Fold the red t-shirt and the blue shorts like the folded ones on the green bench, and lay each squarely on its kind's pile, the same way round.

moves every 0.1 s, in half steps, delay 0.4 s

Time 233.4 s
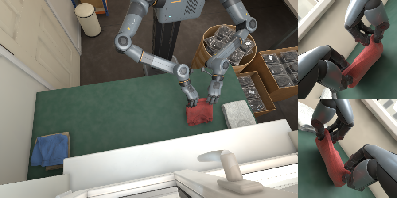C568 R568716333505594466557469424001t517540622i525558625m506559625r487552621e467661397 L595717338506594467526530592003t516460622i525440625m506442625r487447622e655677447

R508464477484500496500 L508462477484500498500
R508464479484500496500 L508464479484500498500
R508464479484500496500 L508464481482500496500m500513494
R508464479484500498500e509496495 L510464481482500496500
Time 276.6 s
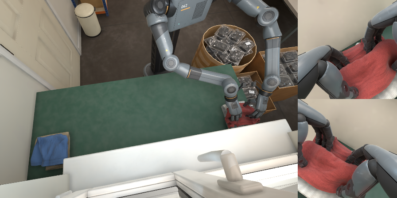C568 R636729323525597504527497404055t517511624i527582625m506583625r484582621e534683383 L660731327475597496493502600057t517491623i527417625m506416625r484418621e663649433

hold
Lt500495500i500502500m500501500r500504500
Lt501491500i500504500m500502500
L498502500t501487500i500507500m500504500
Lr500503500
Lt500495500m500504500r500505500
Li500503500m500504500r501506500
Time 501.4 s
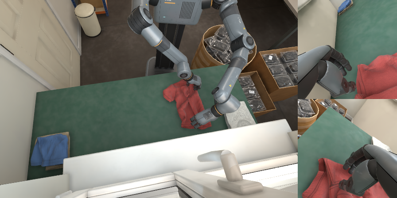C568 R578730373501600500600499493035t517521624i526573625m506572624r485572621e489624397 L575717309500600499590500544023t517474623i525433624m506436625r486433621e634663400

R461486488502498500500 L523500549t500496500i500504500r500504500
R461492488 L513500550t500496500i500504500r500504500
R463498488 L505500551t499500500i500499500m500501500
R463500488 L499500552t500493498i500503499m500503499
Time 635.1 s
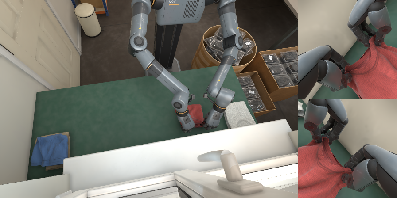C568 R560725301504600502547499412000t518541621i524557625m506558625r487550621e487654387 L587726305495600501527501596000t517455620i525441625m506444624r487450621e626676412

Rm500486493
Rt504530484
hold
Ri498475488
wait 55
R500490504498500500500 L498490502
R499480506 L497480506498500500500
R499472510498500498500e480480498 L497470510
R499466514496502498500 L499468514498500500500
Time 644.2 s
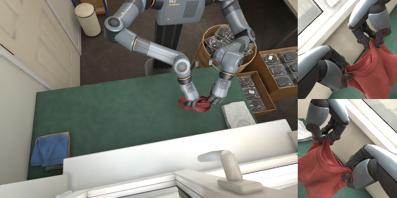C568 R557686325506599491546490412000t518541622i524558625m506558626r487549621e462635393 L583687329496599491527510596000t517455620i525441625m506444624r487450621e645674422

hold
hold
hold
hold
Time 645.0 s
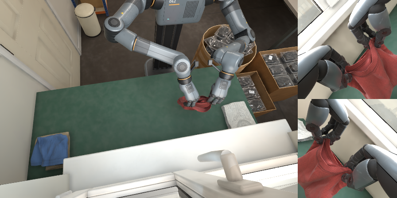C568 R557686325506599491546490412000t518541622i524558625m506558626r487549621e462635393 L583687329496599491528510596000t517455620i525441625m506444624r487450621e645675422

hold
hold
B500500502
B502500511
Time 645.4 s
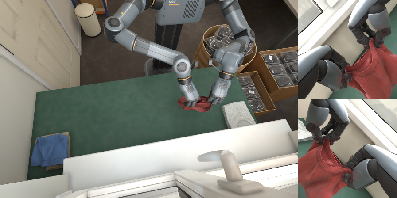C568 R557686325506599491546490412000t518541622i524558625m506558626r487549621e462635393 L583687329496599491528510596000t517455620i525441625m506444624r487450621e645675422

B505500527
R504500498 L504500500 B509500546
R508500499 B511501559
L508502499 B512501563
B512501559
B510501550
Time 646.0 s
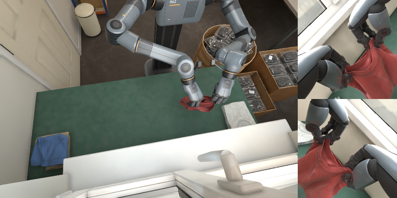C568 R568686325507599492552489415000t518541622i524558625m506558626r487549621e469635385 L594687330497599490521510597000t517455620i525441625m506444624r487450621e650674427

B507500535
B503500516
R494498499 L494498499
hold
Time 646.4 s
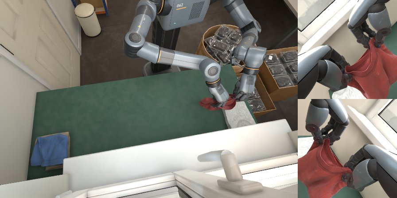C568 R599686326508599493566490426000t518541622i524558625m506558626r487549621e489635368 L624687336498599490503510599000t517455620i525441625m506444624r487450621e660675442

hold
hold
hold
hold
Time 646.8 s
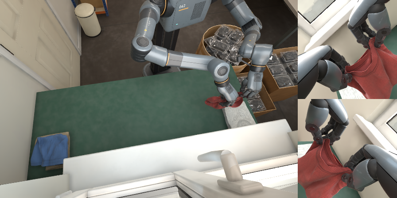C568 R603686327508599493568490428000t518541622i524557625m506558626r487549621e493635366 L627687337498599490500510599000t517455620i525441625m506444624r487450621e661675444

hold
hold
hold
hold
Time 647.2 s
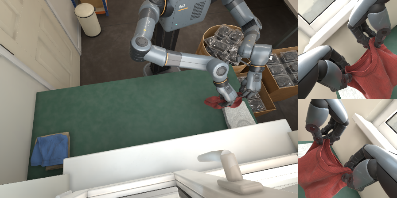C568 R603686327508599493568490428000t518541622i524557625m506558626r487549621e492635366 L627687337498599490500510599000t517455620i525441625m506444624r487450621e661675444

hold
hold
hold
hold
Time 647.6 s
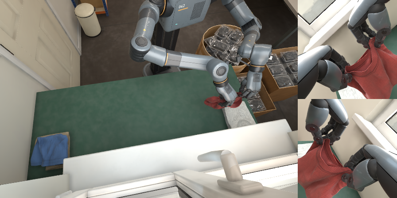C568 R603686327508599493568490428000t518541622i524557625m506558626r487549621e492635366 L627687337498599490500510599000t517455620i525441625m506444624r487450621e661675444

R500498500e500504500 L500498500e500504498
Re500508500 Le501510494
Re500510502 Le503514492
Re500514502 Le503516492
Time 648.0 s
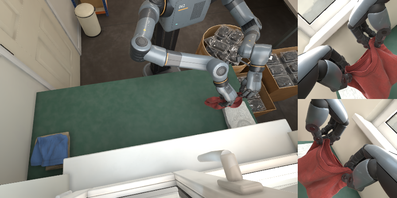C568 R603686327508599493568490428000t518541622i524557625m506558626r487549621e492635366 L627687337498599490500510599000t517455620i525441625m506444624r487450621e661675444

Re500518502 Le501518490
Re500518502 Le501520488
R500498500e500520502 Le501520488
Re500520502 Le501520488
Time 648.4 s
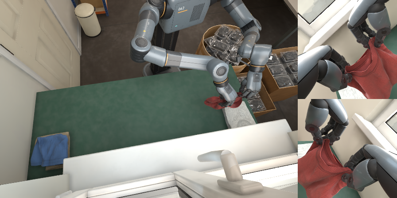C568 R603686327508599493568490428000t518541622i524557625m506558626r487549621e492637366 L627687337498599490500510599000t517455620i525441625m506444624r487450621e661677442

Re500522502 Le501520488
Re502522502 Le501520488
Re502520502 Le501518488
Re502518502 Le499516490
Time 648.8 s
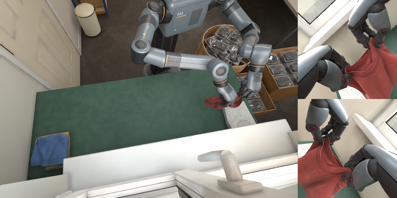C568 R603686327508599493568489428000t518541622i524557625m506558626r487549621e492641366 L627687337498599490500510599000t517455620i525441625m506444624r487450621e662682440

R500500500e502514502 L500500502e499514492
Re502510500 Le500510496
hold
L500500500
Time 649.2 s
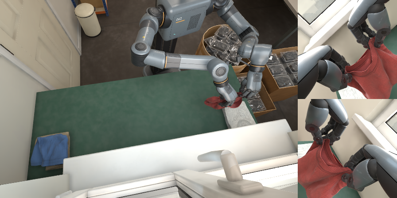C568 R603686327508599493568489428000t518541622i524557625m506558626r487549621e492646367 L627687337498599490500510600000t517455620i525441625m506444624r487450621e662686437

hold
hold
hold
hold
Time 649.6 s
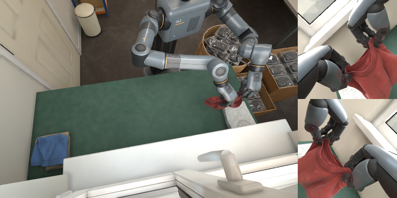C568 R603686327508599493568489428000t518541622i524557625m506558626r487549621e492647367 L627687337498599490500510599000t517455620i525441625m506444624r487450621e662687437

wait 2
R508500501500502500500 L508500499500502500500
R518500502500504500500 L520500498500504500500
R528500501500506500500 L530500497500504500500
R534500501500506500500 L536500498500506500500
R536500502500506500500 L539500496500508500500
R536500502500506500500 L539500496500508500500
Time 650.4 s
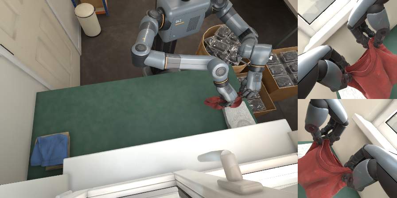C568 R604686327508599493568490427000t518541622i524557625m506558626r487549621e494648367 L628687337498599490501510599000t517455620i525441625m506444624r487450621e662687437

R536500502500508500500 L539500496500506500500
R536500502498508500500 L539498496500506500500
R536500502498506500500 L539500496500506500500
R536500502500506500500 L537500496500506500500
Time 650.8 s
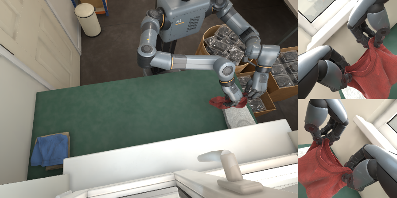C568 R611686327508599494564490424000t518541622i524557625m506558626r487549621e503648365 L636687336498600490506510599000t517455620i525441625m506444624r487450621e664686439

R536500502500506500500 L537500496500506500500
R538502502500506500500 L539500496498506500500
R536504500498506500500e540496506 L539502496498506500500
R536504500498506500500 L539504496500506500500
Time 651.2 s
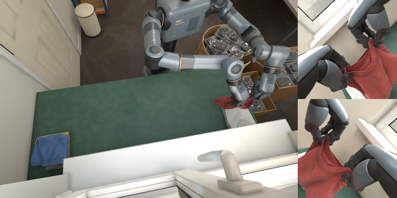C568 R619686327507599493560490421000t518541622i524557625m506558626r487549621e512648365 L645687335497600491511510599000t517455620i525441625m506444624r487450621e665685440

R536504502500506498500 L537504496500506500500
R534504501500506498500 L535506495500506500500
R526502501500504500500 L528504497500506500500
R518502502500504500500 L520502498
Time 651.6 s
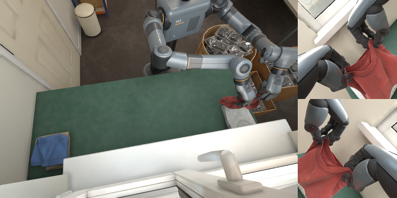C568 R628687327507599492556490418000t518541622i524557625m506558626r487549621e521648367 L653688334497599490516510598000t517455620i525441625m506444624r487450621e666684441

R508502501
R502500500498500500500
hold
hold
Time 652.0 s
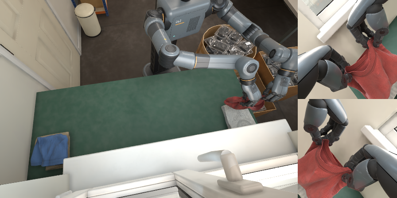C568 R634688327507600493553490416000t518541622i524557625m506558626r487549621e528649368 L660689333496599490520510597000t517455620i525441625m506444624r487450621e666683441

hold
hold
R498500500
L498500500
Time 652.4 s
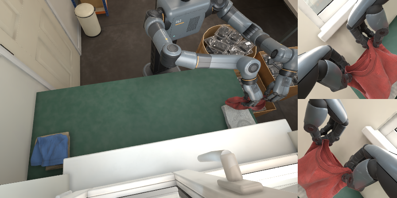C568 R635688327507599492552490415000t518541622i524557625m506558626r487549621e528649368 L661689333496599490520510597000t517455620i525441625m506444624r487450621e666683441

R498498500
hold
hold
hold
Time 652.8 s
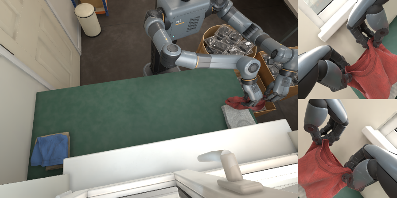C568 R635688327507599492552490415000t518541622i524557625m506558626r487549621e528649368 L661689333496599490520510597000t517455620i525441625m506444624r487450621e666683441

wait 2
R500506504 L501506506
R501512506 L501512510
R501520506502498500500 L501518510500498500500
R501522506 L501522506
R500526500500498500500 L502526500
R500526496 L502526496
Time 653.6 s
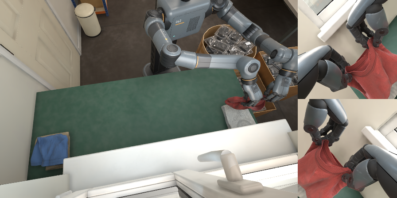C568 R635689328507599492552490415000t518541622i524557625m506558626r487549621e528650368 L661690333496599490520510597000t517455620i525441625m506444624r487450621e667684442

R501524492 L503522492
R501518488 L501518488
R502514482 L502516482
R504512476e512502503 L502512476500500498500
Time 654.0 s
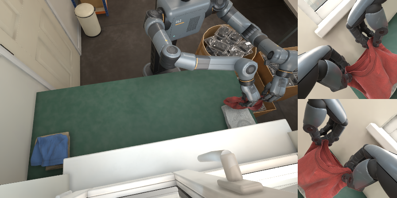C568 R635694328507600493554490416000t518541622i524557625m506558626r487549621e528652368 L661695334496599490519510598000t517455620i525441625m506444624r487450621e667686443

R505512474e514502503 L505512474
R505512474e514506503 L505512474
R504514476 L504512476
R502514478498500500500 L504514480
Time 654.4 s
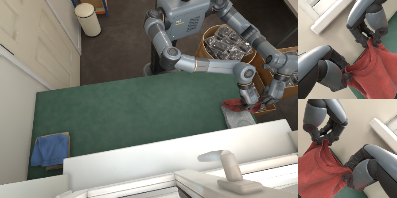C568 R636698325507600493554490416000t518541622i524557625m506558626r487549621e530654368 L662699331496599490519510598000t517455620i525441625m506444624r487450621e665686441

R502514480 L504514480498500500500
R502516480 L504516480
R502518480498500500500 L502518480498498500500
R502518482 L502518480
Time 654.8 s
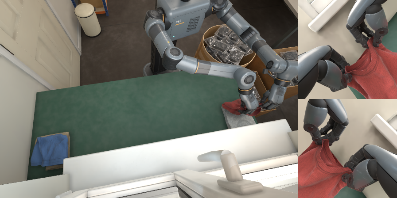C568 R637701319507600493554490416000t518541622i524557625m506558626r487549621e532656369 L663702325497600491519510598000t517455620i525441625m506444624r487450621e662686436

R504518484 L502518482498500500500
R504518484 L502520484
R504520484 L503520486
R502522484 L503522486
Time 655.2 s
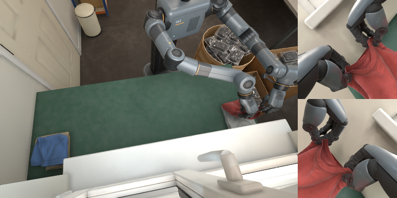C568 R637705315507599492554489416000t518541622i524557625m506558626r487549621e534658369 L663706321497599490519511598000t517455620i525441625m506444624r487450621e660685433

R501522486 L503522486
R501522488 L501522486
R501522488 L501522488
R501524488 L501524490
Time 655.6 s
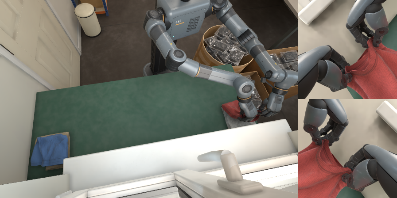C568 R638710311507599492554489416000t518541622i524557625m506558626r487549621e537661370 L664710317497599489519511598000t517455620i525441625m506444624r487450621e657685431

R503524492 L503524490
R501522492 L503524492
R501518492 L501518494
R500514496 L500514496
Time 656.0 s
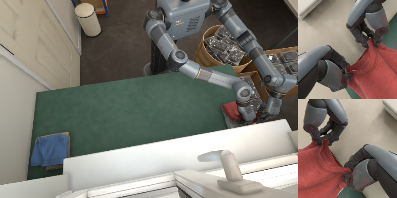C568 R639715308507599492554489416000t518541622i524557625m506558626r487549621e540664372 L664716314497599489519511598000t517455620i525441625m506444624r487450621e655686429

hold
hold
hold
R500500500
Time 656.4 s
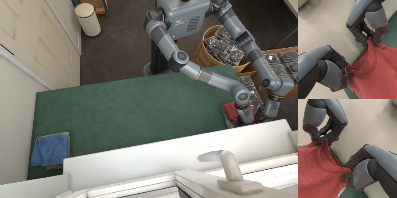C568 R639719307507599492554489416000t518541622i524557625m506558626r487549621e541667373 L665720313497599489519511598000t517455620i525441625m506444624r487450621e653686427

hold
hold
hold
hold
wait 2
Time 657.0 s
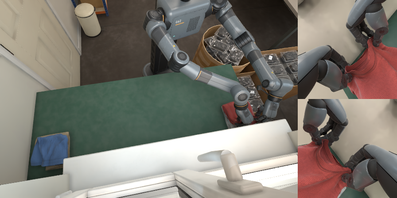C568 R639720307507599491554489416000t518541622i524557625m506558626r487549621e542667373 L665721312497599489519512598000t517455620i525441625m506444624r487450621e653686427

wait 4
R500502498 L500504498
R500506496 L500508496
R500510496498500498500 L501510494
R503514494 L503512494
R501514494 L503512494
R500514496 L503514494
R501514494 L502514496
R501514494 L502514496
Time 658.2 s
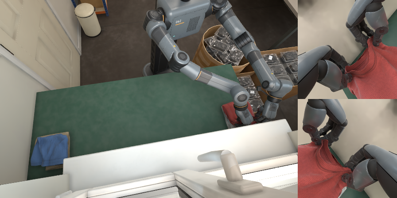C568 R639722306507599491553488416000t518541622i524557625m506558626r487549621e542669374 L665723311497599489519511598000t517455620i525441625m506444624r487450621e652686426

R500514496 L502514496
R498514496 L502516496
R500512498 L502512498
R500508498 L500508498
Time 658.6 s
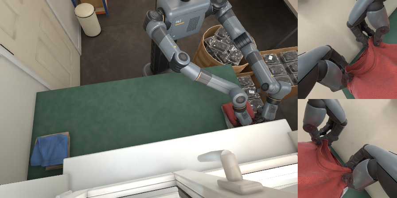C568 R639725304508599491553488416000t518541622i524557625m506558626r487549621e544671375 L666726310497599489519512598000t517455620i525441625m506444624r487450621e650685424

hold
hold
hold
hold
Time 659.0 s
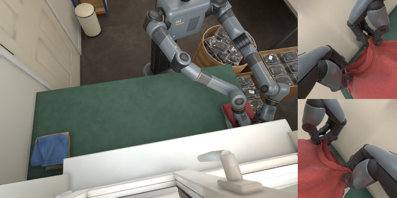C568 R640728304508599491553488416000t518541622i524557625m506558626r487549621e545672376 L666729310497599489519512598000t517455620i525441625m506444624r487450621e649685423

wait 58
Rt504529485i498476489 L502500500t504475486r500499500
R500500498500498502500t502516492i499487494m500495496r499508501 L502500498t502488494i499512495m500502498r499492501
R501500494t500492501i501506499m500509499r498521502 L502498496t500511502i501495499m500489500r499484501
R499498492500500500500t499477502i502516499m500515499r498522500 L503496494t499526503i502484499m500483500r498481500
R499498494498500498500t499474502i502519499m500517499 L503498492498500500500t500529504i502481500m500481501
